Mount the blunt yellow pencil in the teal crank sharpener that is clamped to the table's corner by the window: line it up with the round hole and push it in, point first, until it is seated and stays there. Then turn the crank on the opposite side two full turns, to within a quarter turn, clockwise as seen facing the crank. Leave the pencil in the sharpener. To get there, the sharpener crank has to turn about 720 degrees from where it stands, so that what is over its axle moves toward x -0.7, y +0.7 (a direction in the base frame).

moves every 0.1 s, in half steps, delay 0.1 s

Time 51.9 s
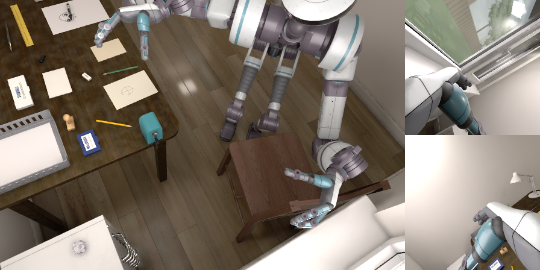C562 R456673411475540412403486521119t521486652i530630654m506630655e450722534 L588705308400497496496500600119t521513652i530370654m506370654e677801394

hold
Lt509496502i500496498m500499500
Lt546468501i502482492m500489498
Lt571431484i504471484m500472494
Lt561401459i506465476m500458485
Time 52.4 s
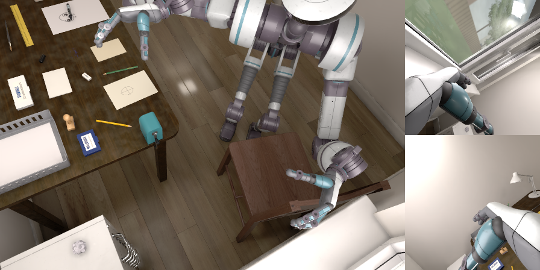C562 R456672411475540412403486521119t521486652i530630654m506630655e450722534 L588705308400497496496500600097t584466646i533348643m506349651e677801394

Lt512395443i506469473m501456476
Lt478425455i504480481m501471479
Lt476465480i501494494m500489490
Lt488491496i498503503m500501500
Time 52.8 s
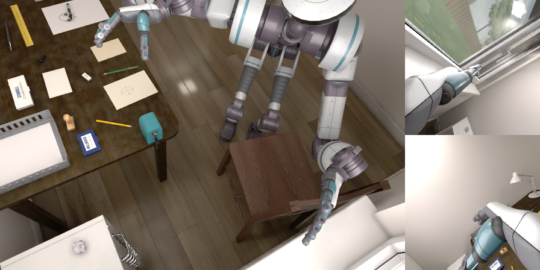C562 R456672411475540412403486521119t521486652i530630654m506630655e450722534 L588705308400497496496500600037t580377594i537326624m506313629e677801394

Lt497510508i491531524m499528519
Lt490527515i488572533m499591521
Lt477543513i492597524m501621478
Lt463552499i498574506m503593443
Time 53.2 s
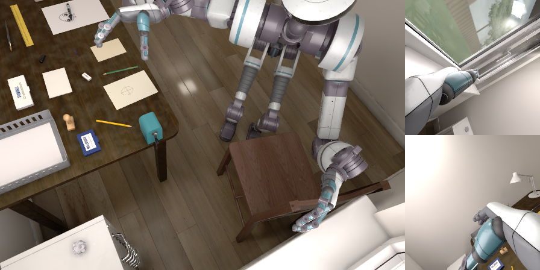C562 R456672411475540412403486521119t521486652i530630654m506630655e450722534 L588705308400497496496500600000t559409610i525415659m507429633e677801394

Lt467542493i500536496m502538446
Lt478526491i500511497
Lt489510496i500503499m501501494
Lt495503496
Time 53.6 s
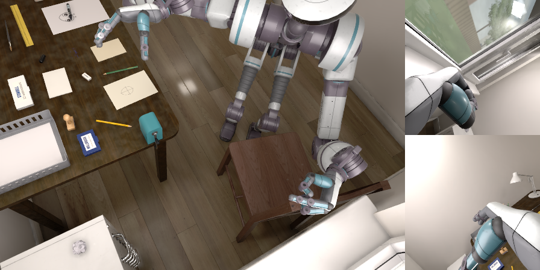C562 R456672411475540412403486521119t521486652i530630654m506630655e450722534 L588705308400497496496500600000t532443602i525436655m508446594e677801394

Ri499500500m500498500 Lt497502498i501505499m500500499
Ri497500500m500476498
Ri494500500m501446482 Li500502499
Ri493500499m502434454 Li500501500
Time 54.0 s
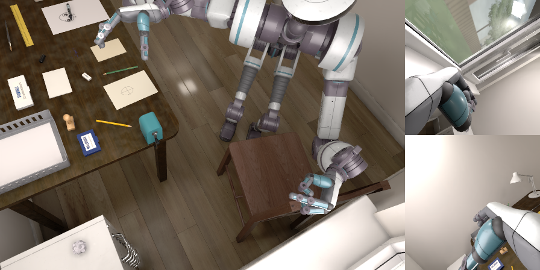C562 R456672411475540412403486521109t521486652i527630653m506601650e450722534 L588705308400497496496500600000t530445600i526440654m508446593e677801394

Rm502453449
Rm502481464
Rm501495486
Rm500498492 Li500501500
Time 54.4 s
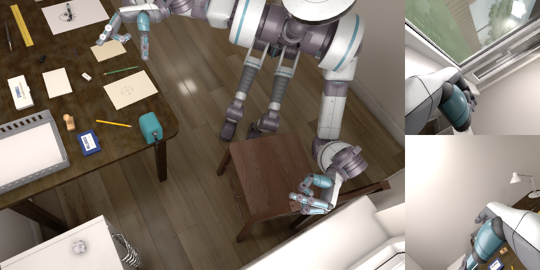C562 R456672411475540412403486521083t521486652i522626654m508554598e450722534 L588705308400497496496500600000t529445600i526440654m508446593e677801394

Ri499499500m500500494
R485510495504494501500t500503501i499496500 L481504505497502495500
R461524488508486503500t500507501i500494500 L451510512491504490500
R432542481511476506500t500510501i500494499 L417514523485506483500
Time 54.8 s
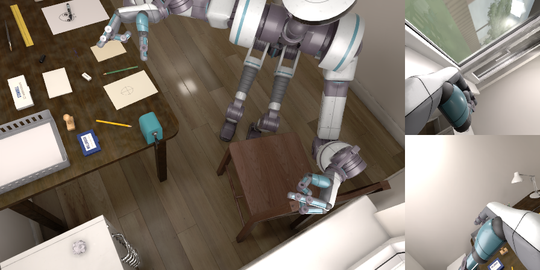C562 R453674410479542412403485516077t522489653i521619656m508555593e451726535 L584706309400500497497502600000t529446600i526440654m508446593e676800393

R413554474515468509500t500511501i500493499 L394520529481506479500
R404562470519462509500t500510500i500492499 L383524536478508474500
R402564470519460509500t500510500i500491500e526548527 L382528539476508474500
R400564469517460509500t500511500i500490496e518526523 L383532544474508473500
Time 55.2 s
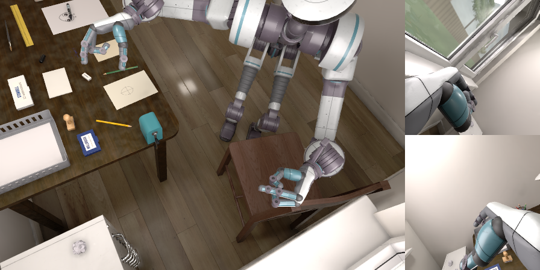C562 R433688403500555416403479486055t522505653i521607654m508555593e456739541 L559712317402519501505520598000t529446600i526440654m508446593e669798390

R400564469516460511500t500509498i501490490 L384536550474510475500
R402570470518460511500t500510492i502490485 L388538555472510475500
R405576472520458511500t502510486i503491485 L391544557472510473500e476486484
R416582480520456511500t502510482i502492491 L397548562470512473500e499472469
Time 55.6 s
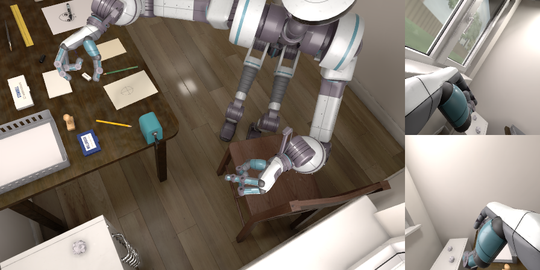C562 R415704398519567428414476455034t523519643i524592637m508555593e456737542 L536721329407537502517537591000t529446600i526440654m508446593e662796388

R427586488520456511500t502507487i502491496 L400552565468512474500e505470468
R440594494522456512500t500508493i501494499 L406558566466512474500e493480479
R449598500522456512500t500509499i501495500 L409564570466514474500e480490489
R462602508523456510500t500501502i500498500 L415568573466514474500e477494492
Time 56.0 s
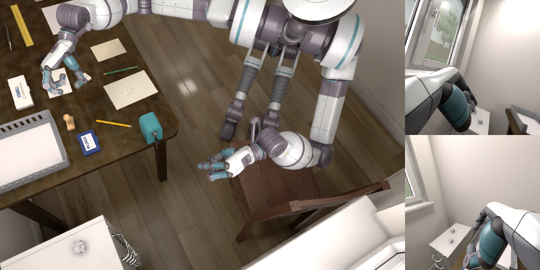C562 R404723398533579448435480427020t524529633i526584635m508555593e453731539 L517734343416554499533553578000t529446600i526440654m508446593e660792383

R475604516522456512500t501503499i501493497m500500497 L421574574464514474500
R484606522522456512500t500497499i500499500m500499500 L431578576462516473500
R490610525524456512500t500501499m500500501 L437582577460518473500
R492606521522456512500t499504500m500500502 L445586574461518475500
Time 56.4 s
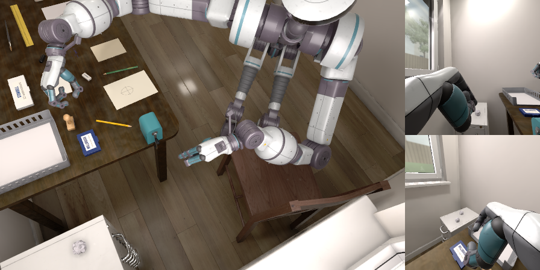C562 R401746403539588474462489408019t524529633i526582635m508554592e451725534 L503751358427567490552564557000t529446600i526440654m508446593e656791382

R494598521521460509500t500506499i500496499m500500499 L452588569461518477500
R495580517517468509500t501511497i502489496m500499496 L467574555469514481500e499492494
R498556514513476506500t500501500i500501500m500500501 L477550541478510486500
R499534508509486506500m500500502 L488530524487508492500
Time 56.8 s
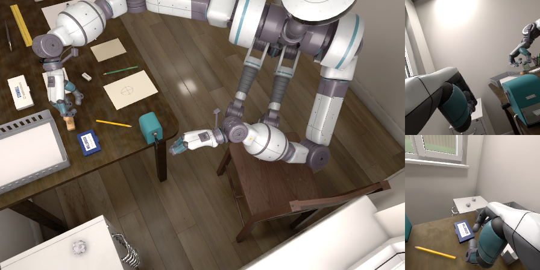C562 R400760407538592490482497402007t525537632i527576633m508554590e448717529 L498764368434573482563567539000t529446600i526440654m508446593e655791382

R499520504506492503500 L493520515493506495500
R500510502 L497510508
R500506502502498500500 L497504504
L498502500500500500500
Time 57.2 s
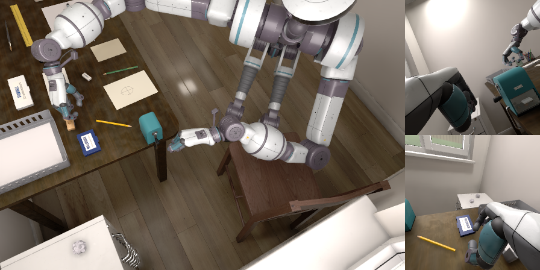C562 R400764408537593495485500401014t524534633i526583635m508554593e447714528 L496767370435574481565567535000t529446600i526440654m508446593e654791382

L500500500
hold
hold
R504502499
R523510498500496500500
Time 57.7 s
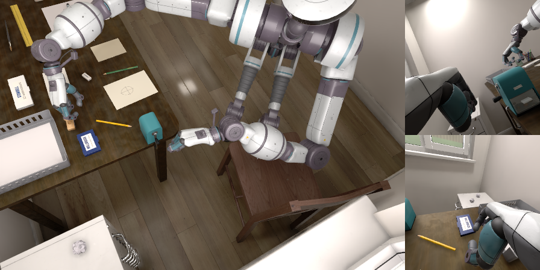C562 R400764408537593495486500401014t524534633i526583635m508554593e447714528 L496767370435573481565567535000t529446600i526440654m508446593e654791382

R545522497500492500500
R563534498500488500500
R575540498500486500500e509526522
R582542497498484500500e509526520
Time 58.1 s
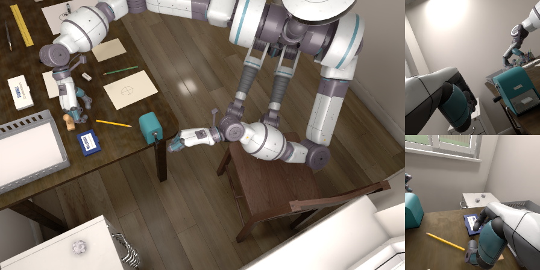C562 R414771407537593498494500400014t524534633i526583635m508554593e449720531 L496767370435574481565567535000t529446600i526440654m508446593e654791382

R582542497500484500500
R569538497500486498500
R557536499500490498500
R539532498498494498500
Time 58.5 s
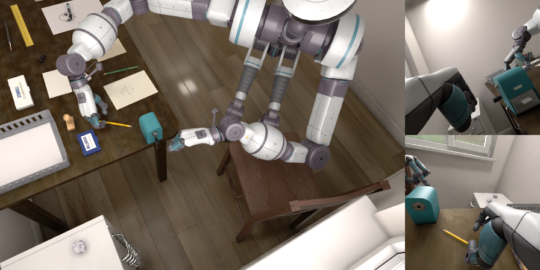C562 R427779407537593502503500400014t524534633i526583635m508554593e450724534 L496767370435574481565567535000t529446600i526440654m508446593e654791382

R526530500
R514530498500498500500
R510534500
R509532497
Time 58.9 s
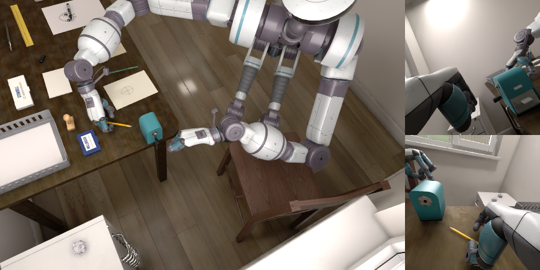C562 R430784407537593502505500400014t524534633i526583635m508554593e450725534 L496767370435573481565567535000t529446600i526440654m508446593e654791382

R508528499
R504516501
hold
Ri500501501
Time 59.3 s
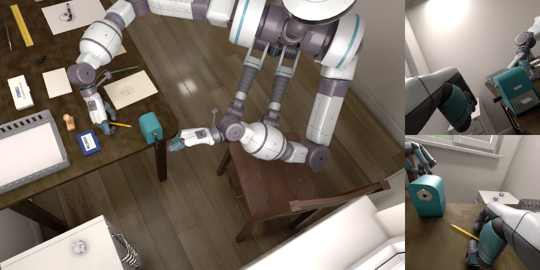C562 R431787406537593502505500400014t524534632i526582635m508554593e451726534 L497767370435573481565567535000t529446600i526440654m508446593e654791382

Rt500499501
Rt500501501i500499501
Rt500504501i500496501
hold
Ri501495500
Rt499502500i500495500
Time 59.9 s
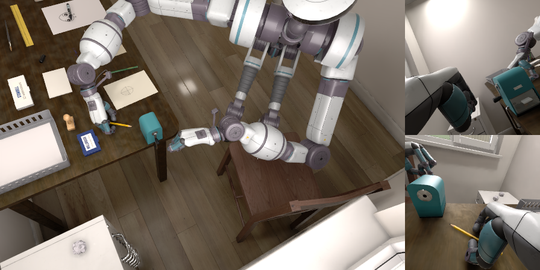C562 R431787406537593502505500400009t525537633i526579635m508554593e451726534 L497767370435573481565567535000t529446600i526440654m508446593e654791382

Ri500495500
Rt499502500i500495500
Rt500503500i501495500
Rt500503501i501495500
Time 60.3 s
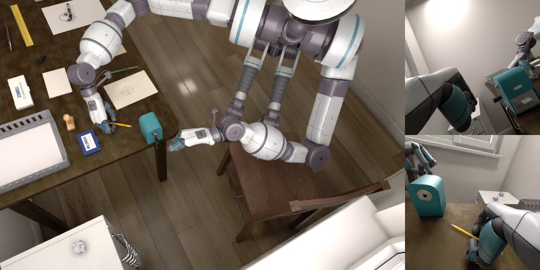C562 R431787407537593502505500400004t525539633i527573635m508554593e451726534 L497767370435573481565567535000t529446600i526440654m508446593e654791382

Rt499504501i500495500
Ri500495500
Rt499504500
Rt499504500
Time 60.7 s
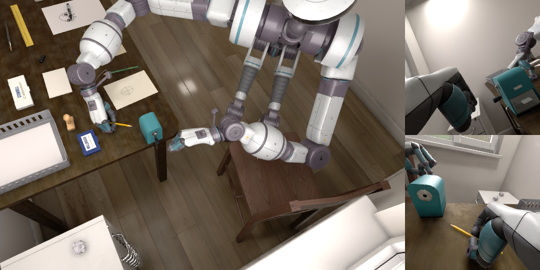C562 R431787407537593502505500400000t525543633i528567636m508554593e451726534 L497767370435573481565567535000t529446600i526440654m508446593e654791382

Rt499499500
Rt500501500i501497499m500500499
Rt500502499i501495497m500500496
Rt500504499i501495497
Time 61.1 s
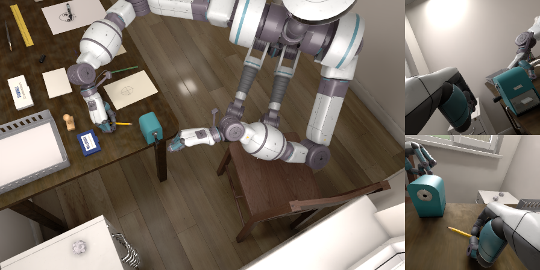C562 R431787406537593502505500400000t525544632i528566635m508554592e451726534 L497767370435573481565567535000t529446600i526440654m508446593e654791382

Rm500500496
Rt500505499i501494498m500500496
Rm500500496
hold
